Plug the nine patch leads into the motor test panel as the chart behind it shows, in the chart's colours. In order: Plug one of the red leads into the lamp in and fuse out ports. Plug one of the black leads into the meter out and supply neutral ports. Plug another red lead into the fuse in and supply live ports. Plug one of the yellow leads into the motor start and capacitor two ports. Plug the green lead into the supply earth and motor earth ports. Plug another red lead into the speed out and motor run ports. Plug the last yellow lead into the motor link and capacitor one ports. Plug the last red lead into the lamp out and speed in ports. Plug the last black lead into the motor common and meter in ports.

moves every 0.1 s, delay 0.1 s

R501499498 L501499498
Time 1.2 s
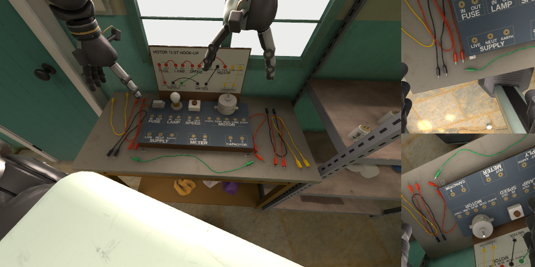C554 R526555335500600499407500537126t500425645i523574647m500574647r477574647e562483264 L441578347500600500593500463126t500576645i523426647m500426647r477426647e398491285 E522554

Li500498499r500498499
Li500490495r500490495
L500499499i500486493r500486493
Li500480489r500480489
Li500485491r500485491
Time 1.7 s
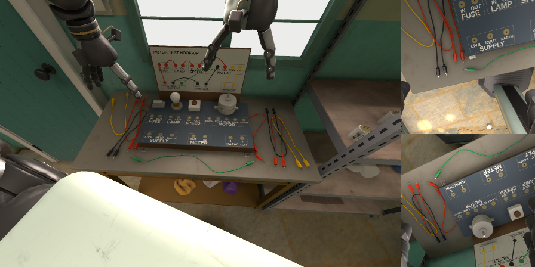C554 R526555335500600499407500537126t500425645i523574647m500574647r477574647e562483264 L441578347500600500593500463126t500576645i523415642m500426647r477415642e398491285 E522554

Li500487491r500487491
Li500491493r500491493
hold
hold
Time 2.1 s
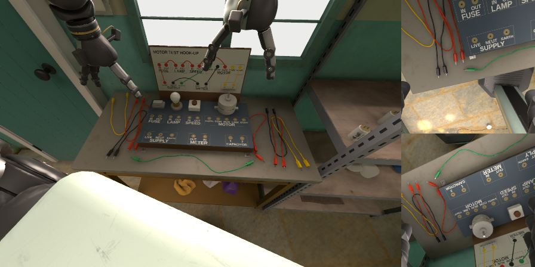C554 R526555335500600499407500537126t500425645i523574647m500574647r477574647e562483264 L441578347500600500593500463126t500576645i523398630m500426647r477398630e398491285 E522554

Ri500503499r500503499
Ri500511495r500511495
Ri500517491r500517491
Ri500521487r500521487
Ri500517489r500517489
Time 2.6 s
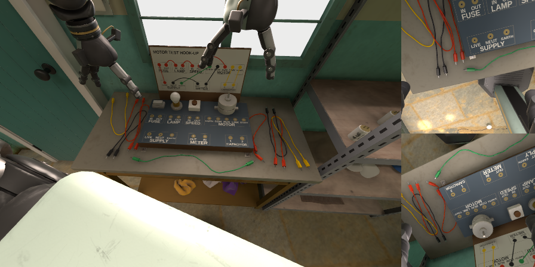C554 R526555335500600499407500537126t500425645i523586641m500574647r477586641e562483264 L441578347500600500593500463126t500576645i523398630m500426647r477398630e398491285 E522554

Ri500511492r500511492
Ri500507494r500507494
hold
hold
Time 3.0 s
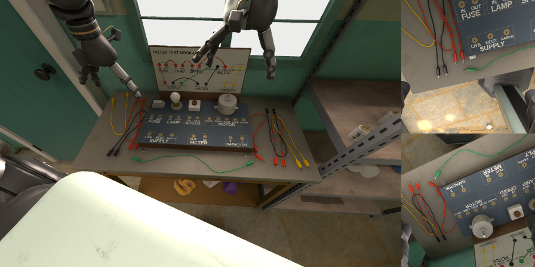C554 R526555335500600499407500537126t500424645i523600631m500574647r477600631e562483264 L441578347500600500593500463126t500576645i523398630m500426647r477398630e398491285 E522554

R500497498 L501496498
R500490498e498492501 L501489498e501491501
R501481498e498483501 L501481498e501482502
R501476498e498478502 L501476498e501477502
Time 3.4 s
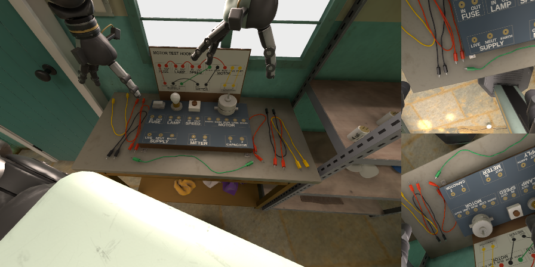C554 R526554335500600499407500537126t500424645i523602629m500574647r477602629e562484264 L441578346500600500593500463126t500576645i523398630m500426647r477398630e398492285 E522554

R501478498e499480502 L501477498e501478502
R501483498e500483503 L500482499e500482503
R501491499e500491503 L500491499e500490503
Re499498502
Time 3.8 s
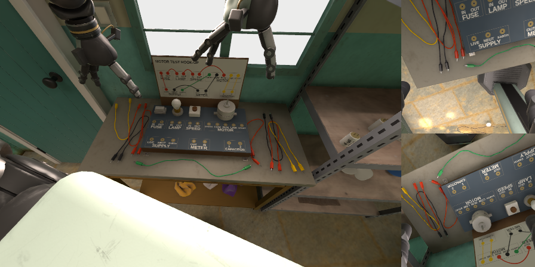C554 R526555335500600499407500537126t500424645i523602629m500574647r477602629e562484264 L441578347500600500593500463126t500576645i523398630m500426647r477398630e398492285 E522554

hold
hold
hold
hold
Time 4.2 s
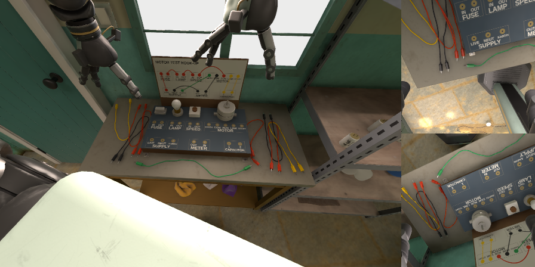C554 R526555335500600499407500537126t500424645i523602629m500574647r477602629e562483264 L441578347500600500593500463126t500576645i523398630m500426647r477398630e398491285 E522554

B501504504
B502514511
B504526520
B506536528
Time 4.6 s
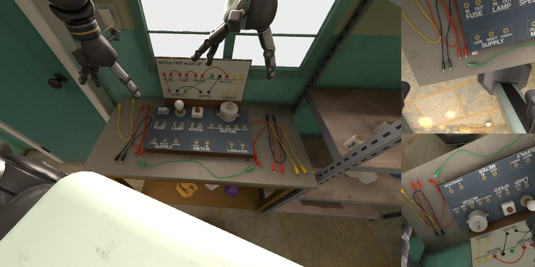C554 R526555336499600500407499537126t500424645i523602629m500574647r477602629e561483264 L440578347499600501593501463126t500576645i523398630m500426647r477398630e397491286 E522554

B507545536
B507551541
B507556545
B508556545
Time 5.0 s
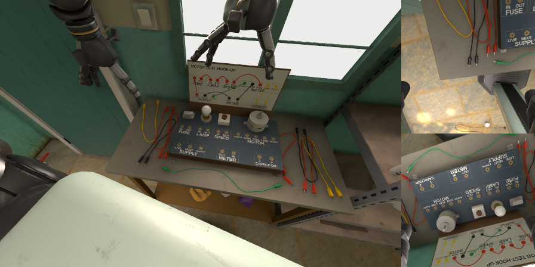C554 R526555335499600499407500537126t500424645i523602629m500574647r477602629e565483261 L441578347500600500593500463126t500576645i523398630m500426647r477398630e401491285 E522554

B508556545
R502499497 B507552542
B506546537
B506540532
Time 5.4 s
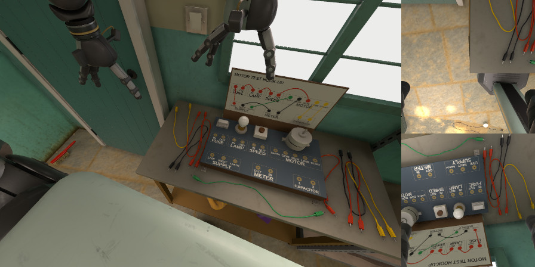C554 R526555335500600499407500537126t500424645i523602629m500574647r477602629e566483261 L441579346500600500593500463126t500576645i523398630m500426647r477398630e402491284 E522554

B504530524
B503519516
hold
hold
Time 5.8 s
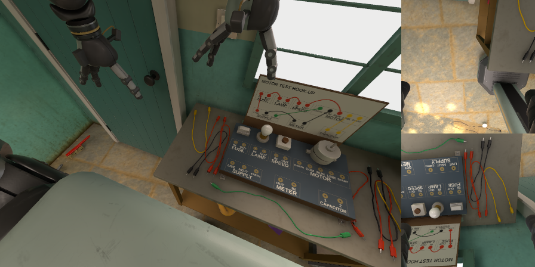C554 R527555335500600499407500537126t500424645i523602629m500574647r477602629e565483263 L442578346501600500593499463126t500576645i523398630m500426647r477398630e400491284 E522554

hold
hold
hold
hold
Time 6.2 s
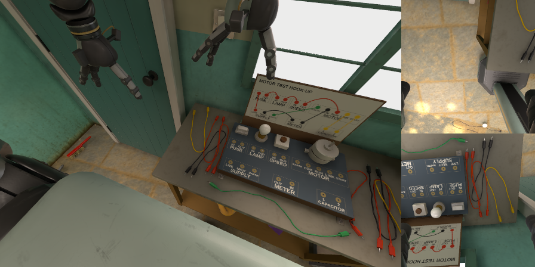C554 R526555335499600499407500537126t500424645i523602629m500574647r477602629e561483265 L441578347500600500593500463126t500576645i523398630m500426647r477398630e397491285 E522554

hold
hold
hold
hold
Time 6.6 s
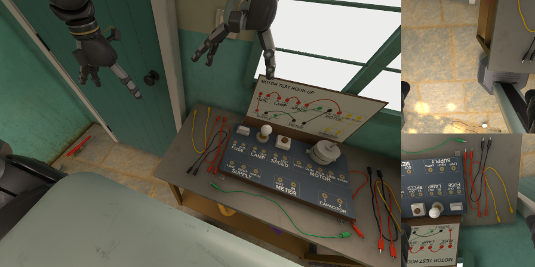C554 R526555335500600499407500537126t500424645i523602629m500574647r477602629e563483264 L441578346500600500593500463126t500576645i523398630m500426647r477398630e398491285 E522554

E498500
E482498
E453495
E418491
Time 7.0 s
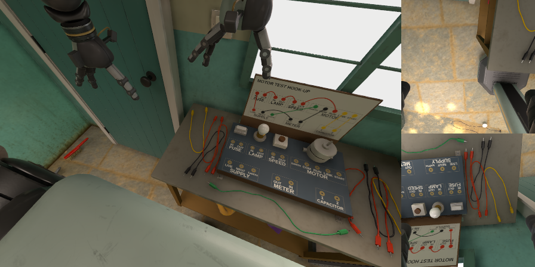C554 R522555336500600499406500534126t500424645i523602629m500574647r477602629e561483266 L437578344500600500594500466126t500576645i523398630m500426647r477398630e396491281 E520554

E389488
E375486
E378487
E397489
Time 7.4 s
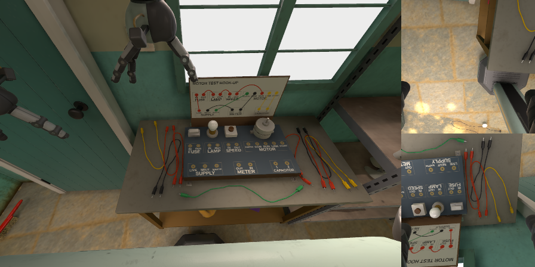C551 R474556332500600499401500489126t500424645i523602629m500574647r477602629e539484287 L393579302500600500599500511126t500576645i523398630m500426647r477398630e384492227 E494551

E431493
hold
hold
hold
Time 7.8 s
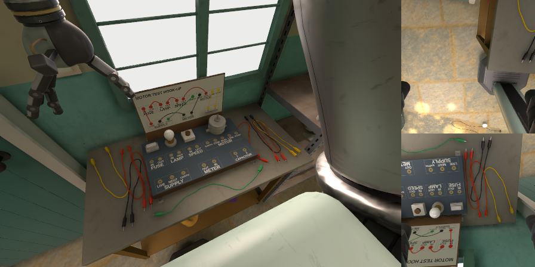C549 R445557318500600499408500460126t500424645i523602629m500574647r477602629e521485294 L377580266500600500592500540126t500576645i523398630m500426647r477398630e390493192 E477549

hold
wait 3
L501499499
L499500498501500500500
L497502497503499499500
